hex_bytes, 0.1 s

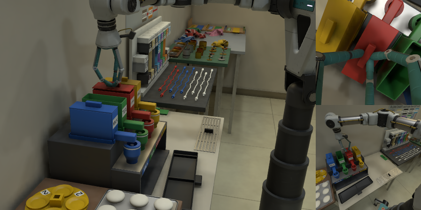R -145 409 1200, 6 98 16, -23 17 -96, 9, tips 0 -15 198, 5 7 196, -5 7 196. Base. Camera 742, 1 37 93, 100 -3 0

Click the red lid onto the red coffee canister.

800800800800800800FFF800800800800800800800800800800800800
